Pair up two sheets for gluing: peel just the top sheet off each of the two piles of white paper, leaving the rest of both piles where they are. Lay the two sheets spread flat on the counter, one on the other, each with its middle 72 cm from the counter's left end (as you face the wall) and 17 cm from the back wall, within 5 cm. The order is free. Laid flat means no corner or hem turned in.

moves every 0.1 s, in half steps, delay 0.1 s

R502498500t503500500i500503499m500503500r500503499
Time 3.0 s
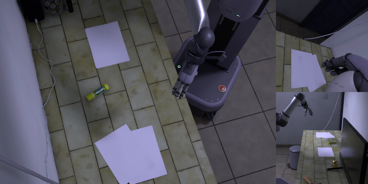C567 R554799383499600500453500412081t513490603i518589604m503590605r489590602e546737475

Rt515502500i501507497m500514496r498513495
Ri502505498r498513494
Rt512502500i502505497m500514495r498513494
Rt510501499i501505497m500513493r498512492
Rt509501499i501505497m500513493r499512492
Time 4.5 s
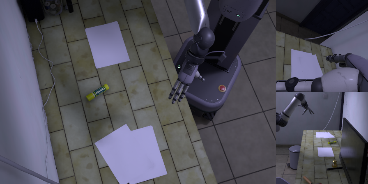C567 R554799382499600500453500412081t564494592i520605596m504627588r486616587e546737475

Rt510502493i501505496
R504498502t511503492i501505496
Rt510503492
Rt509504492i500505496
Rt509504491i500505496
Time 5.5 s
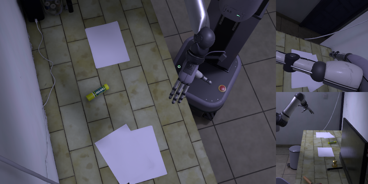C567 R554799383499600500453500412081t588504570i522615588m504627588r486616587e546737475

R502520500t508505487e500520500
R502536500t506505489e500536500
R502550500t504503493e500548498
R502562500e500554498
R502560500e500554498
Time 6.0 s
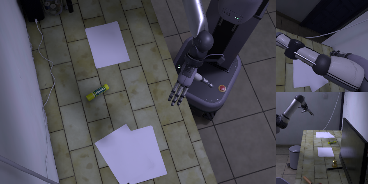C567 R554807382499600500453500412081t597509556i521615588m504627588r486616587e546744474

R502556502e500552500
R504552502e500552500
R504552502e500552500
R502552500e500552500
R502548500e500552500
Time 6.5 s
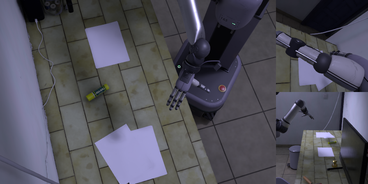C567 R554819383499600500453500412081t597509556i521615588m504627588r486616587e546755474

R502550500e500552500
R502550500e500552500
R502550500e500552500
R502550500e500552500
R502550500e500552500
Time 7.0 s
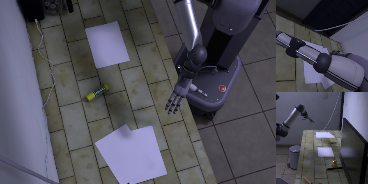C567 R554830382499600500453500412081t597510556i521615588m504627588r486616587e546766474

R502546502e500552502
R502534502e500548504
R502518502
R502506500
hold
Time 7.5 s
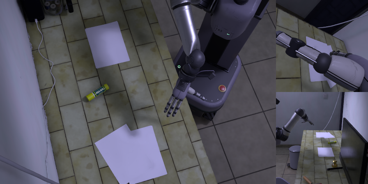C567 R554836383499600500453500412081t597509556i521615588m504627588r486616587e546775475

hold
hold
R484510495498500500500
R463522489496502500500
R438536480494502500500
R422546473492502501500
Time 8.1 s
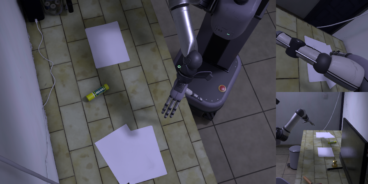C567 R549839381499600498452498412081t597509556i521615588m504627588r486616587e544777474

R410552470490502501500
R404556469490504501500
R402558469490504499500
R400560469490504499500
R400558469488504501500
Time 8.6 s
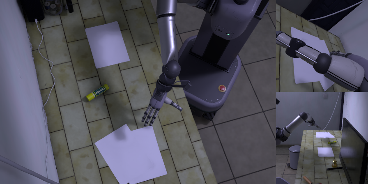C567 R529851374500600492451493413081t597509556i521615588m504627588r486616587e536786470

R400558469488504501500
R400558469488504501500
R401558467488504501500
R406554469490504501500
R416548472490502501500
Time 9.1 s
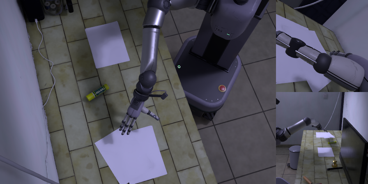C567 R508863367500599484448486415081t597509556i521615588m504627588r486616587e530801465

R430540479492502501500
R445530484492502501500
R467518490
R486506495
R498500498
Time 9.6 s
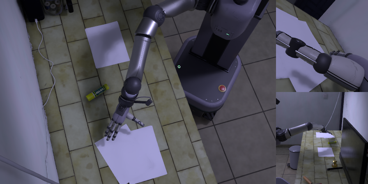C567 R497870364500598480448483417081t597509556i521615588m504627588r486616587e527811462

hold
hold
R502506502502500504500
R502514502505502508500
R504524502507502512500
R504530500507502512500
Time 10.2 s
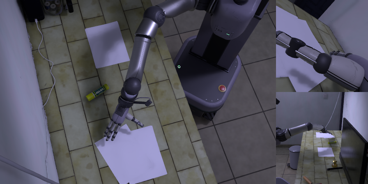C567 R496871364497598481448483417081t597509556i521615588m504627588r486616587e528811461

R504534500507502512500
R502534502507502510500
R502530502
R502522502e509504489
R502512502
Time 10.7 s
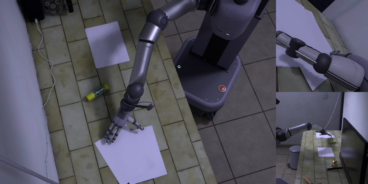C567 R496879364491599486448483416081t597509556i521615588m504627588r486616587e531813457

hold
hold
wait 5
R502500500
R502502500
hold
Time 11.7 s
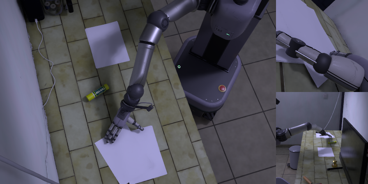C567 R496880364491599486448483416081t597509556i521615588m504627588r486616587e531813457

hold
hold
R502500502
R502504502
hold
hold
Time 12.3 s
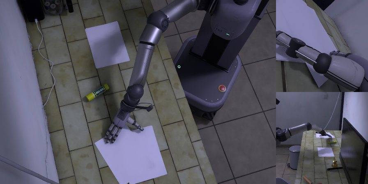C567 R496881364491598485448483417081t597509556i521615588m504627588r486616587e531813457

hold
hold
Ri500499501
R502502500
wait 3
R502504502
R502506502
hold
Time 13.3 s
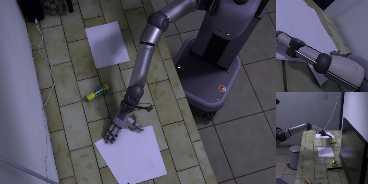C567 R496881364490598485448482417081t597509556i522616587m504627588r486617587e532813456

Ri499500500
Ri500501499
Ri500502498
Ri500499500
Ri500498502
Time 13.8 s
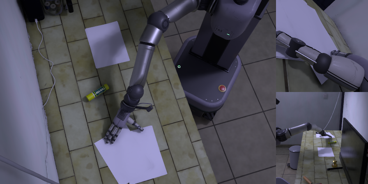C567 R496882364490598485448482417081t597509556i522617585m504627587r486618586e532813456

Ri500497502
R504504502
Ri500498502
R499506512
R494506523
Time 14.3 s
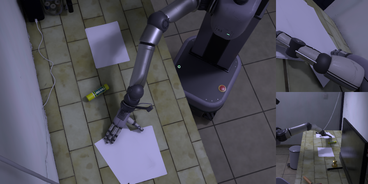C567 R496882364490598485448482417081t597509556i521617586m504628587r486618586e532813456

R487504539
R482504551
R480504564
R481502570
R487502573
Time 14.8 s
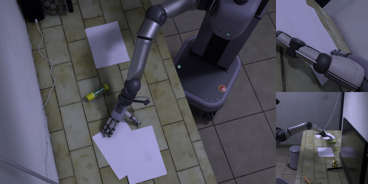C567 R493882372490598485448481416081t597509556i522617585m504628587r487618585e529809461

R493504575502502498500
R501504576
R508504578
R511504577i499497503
R515504575
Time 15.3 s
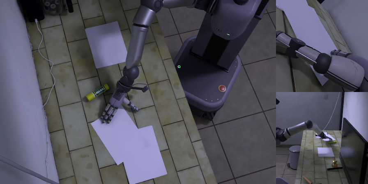C567 R492882389490598484448481417081t597509556i522617586m504628587r487618586e523802476

R517504571
R517504565i499495504
R514504555i499493506
R511504543i499491507
R510504529i499492507
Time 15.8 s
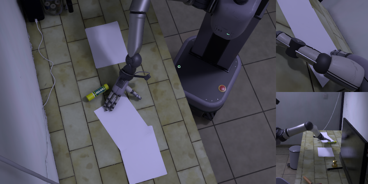C567 R494882402490598484448481417081t597509556i521616587m504627588r486617586e518802490

hold
Ri499495505
hold
Ri499494506
Ri499492507
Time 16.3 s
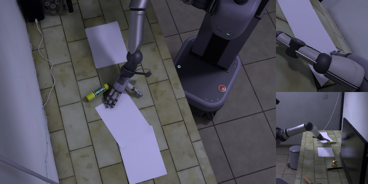C567 R495881403490598484448481417081t597509556i521616587m504627588r486617587e518802492

R500504502i500495505
R500498502i501499501e500492496
R500484502i501503497e500478496
R502466500i501504495e500460496
R502446500i500502497e502444496
R504430500i499500500e504434498
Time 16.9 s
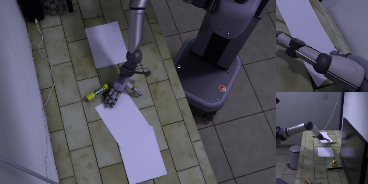C567 R495879404490598485448482417081t597509556i522617586m504627588r486616587e518799492

R502426500e506430500
R502432500e504436500
R502440500i500499500e502442500
R502448500e500450500
R502452500e498454500
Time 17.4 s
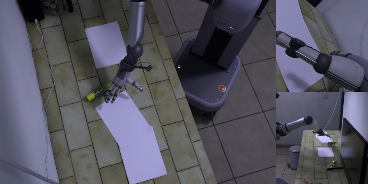C567 R495864404491598485447483417081t597509556i521615588m504627588r486616587e519783492

R502448500i500502498e500450500
R502448500e500448500
R502446500e500446500
R502446500e500448500
R502446500e500450500
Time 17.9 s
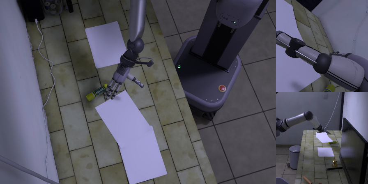C567 R495854404491598485448483417081t597509556i521614589m504627588r486616587e519772492

R502450500e500452500
R502458502e496458500
R502470502e494470498
hold
hold
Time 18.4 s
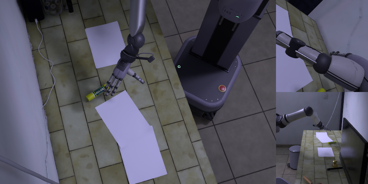C567 R495845404491598485448483417081t597509556i521615588m504627588r486616587e518764492

hold
R502498500
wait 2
Rt486490520i497481513m500463517r503480513
Rt463482537i497476516m500468516
Rt437481542m500471511
